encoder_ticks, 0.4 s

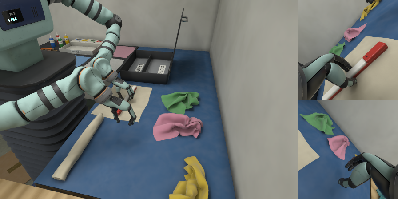R joints 22 20 -40 102 28 -89 70, 450 -86 88, 4 0 -100, 99 10 4, 33, tips 13 16 105, 17 62 105, 3 62 105. L joints 43 43 -92 110 20 -87 132, 365 141 19, 12 0 -99, -99 -3 -12, 26, tips 12 -20 104, 18 -58 105, 4 -59 105. Torso joints 364. Base. Camera 662 -528 527, -21 79 -58, 97 25 0
2297,2271,1594,3210,2362,1038,2845,33,13,16,105,17,62,105,3,62,105,2532,2542,996,3299,2271,1058,3547,26,12,-20,104,18,-58,105,4,-59,105,364,0,0,2048

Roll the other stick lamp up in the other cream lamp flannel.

2297,2271,1594,3210,2362,1038,2845,33,13,16,105,18,62,105,3,62,105,2541,2561,1011,3332,2300,1047,3534,35,13,-16,104,18,-63,105,4,-63,105,364,0,0,2048
